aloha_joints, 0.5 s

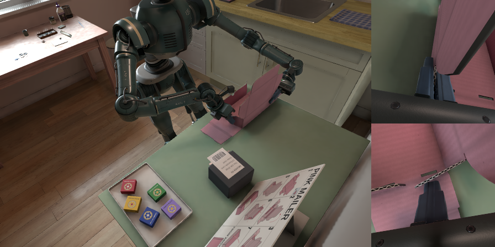R joints 60 40 -73 105 61 -60 -23, 498 -70 41, 33 43 -84, 94 -14 30, 0. L joints 49 33 -45 57 118 -80 -88, 548 155 45, -3 -91 -42, -100 2 3, 2. Torso joints 358. Base. Camera 915 -695 783, -53 46 -71, 70 71 -7
[0.846, 0.581, -0.791, 0.991, 2.061, -1.388, -1.537, 0.02, 1.044, 0.696, -1.282, 1.833, 1.069, -1.048, -0.406, 0.00, 0.358, 0.000, 0.000, 0.000]

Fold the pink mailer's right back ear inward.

[0.841, 0.586, -0.789, 1.004, 2.058, -1.373, -1.531, 0.00, 1.146, 0.381, -1.422, 1.718, 0.701, -1.324, -0.186, 0.00, 0.358, 0.000, 0.000, 0.000]
